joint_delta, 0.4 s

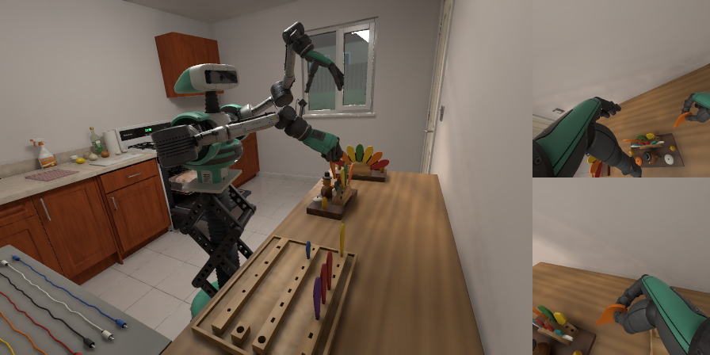R joints 111 72 -99 119 69 -53 87, 523 -190 1171, 21 52 -83, 94 -33 3, 0, tips 14 38 124, 20 53 126, 7 53 125, -10 43 56, -22 41 51. L joints 115 3 -57 67 62 -111 54, 491 -40 1394, 0 0 -100, -100 0 0, 96, tips 15 12 123, 21 -106 124, 4 -106 125, -13 -107 122, -28 -104 102. Torso joints 334. Base. Camera 518 -1032 1402, -25 91 -33, 97 24 -8

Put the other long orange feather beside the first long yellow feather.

R421411480516316550721499t504524490i500484493m498489495r500499500l501499501 L501498500498500500500500 B500500500
